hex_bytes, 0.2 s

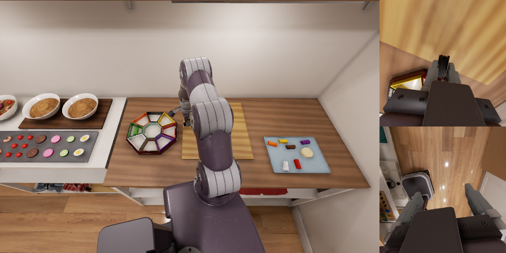R 522 590 -416, 0 100 0, 21 0 -98, 94. L -12 766 544, 2 100 0, 26 0 -97, 22. Base. Head 78 56. Camera 843, 0 83 56, 100 0 0

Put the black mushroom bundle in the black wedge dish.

7FC7FE7FD8008008000005AC66480C7EE7F48DACA3800800800800800
